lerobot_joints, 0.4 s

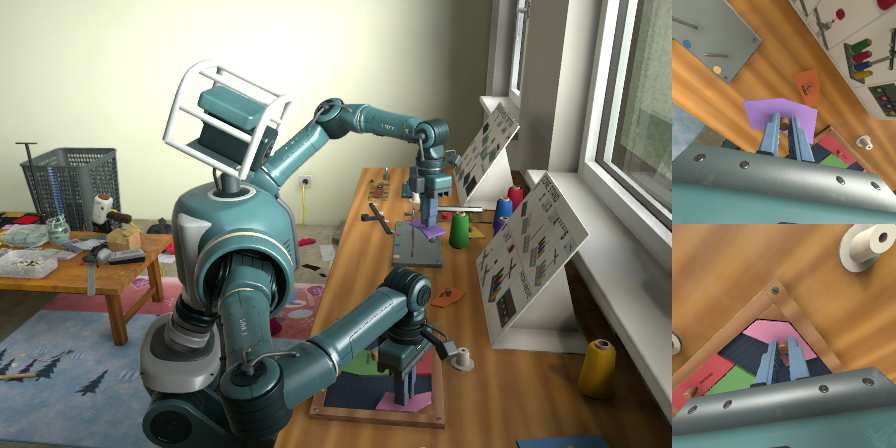R joints -21 87 31 128 -86 99 -100, 312 -375 32, 0 0 -100, -68 -74 -1, 13. L joints 129 13 -114 77 -50 88 -110, 480 47 183, 0 0 -100, 27 -96 0, 13. Torso joints 253. Base. Camera 87 -1154 676, 13 92 -37, 99 -15 -2
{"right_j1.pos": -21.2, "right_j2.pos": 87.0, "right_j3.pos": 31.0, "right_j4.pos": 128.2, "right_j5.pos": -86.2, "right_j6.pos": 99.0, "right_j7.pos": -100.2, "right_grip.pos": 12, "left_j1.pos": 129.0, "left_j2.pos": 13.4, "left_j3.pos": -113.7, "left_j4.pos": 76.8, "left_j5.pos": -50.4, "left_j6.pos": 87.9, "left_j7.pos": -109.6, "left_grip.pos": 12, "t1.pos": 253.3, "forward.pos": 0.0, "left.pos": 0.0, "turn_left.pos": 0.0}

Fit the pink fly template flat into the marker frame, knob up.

{"right_j1.pos": -21.6, "right_j2.pos": 86.7, "right_j3.pos": 30.5, "right_j4.pos": 128.0, "right_j5.pos": -86.9, "right_j6.pos": 98.6, "right_j7.pos": -100.9, "right_grip.pos": 0, "left_j1.pos": 129.0, "left_j2.pos": 13.4, "left_j3.pos": -113.7, "left_j4.pos": 76.7, "left_j5.pos": -50.4, "left_j6.pos": 87.9, "left_j7.pos": -109.7, "left_grip.pos": 0, "t1.pos": 253.2, "forward.pos": 0.0, "left.pos": 0.2, "turn_left.pos": 0.0}
